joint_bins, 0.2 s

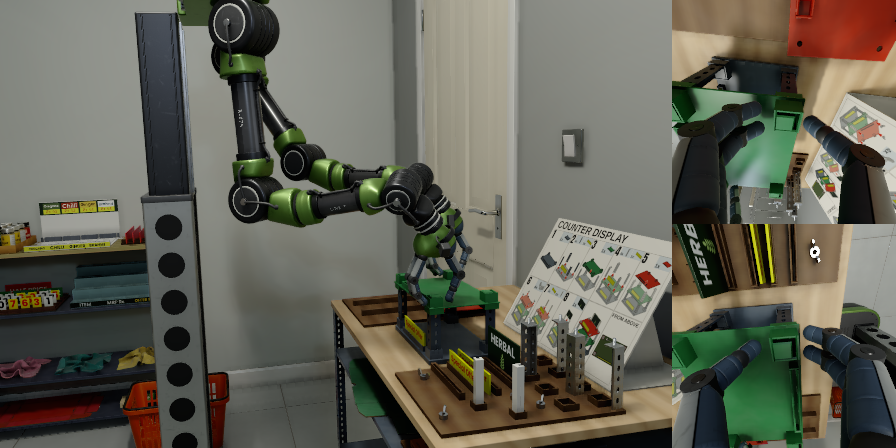R joints 36 -4 104 24 -68 142, 438 -424 146, -1 2 -100, -100 0 1, 44, tips 0 -33 146, 12 28 147, -12 28 147. L joints -43 30 58 -24 -53 -124, 558 -208 150, -1 -20 -98, 100 1 -1, 42, tips 0 29 146, 12 -31 146, -12 -28 147. Torso joints 787. Base. Camera 16 -1549 474, 19 97 -14, 98 -19 -3

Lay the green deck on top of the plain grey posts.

129 132 140 124 112 136 86 128 129 129 128 128 128 128 127 128 130 119 157 139 105 124 82 128 128 128 128 131 127 128 128 128 128 128 128 128
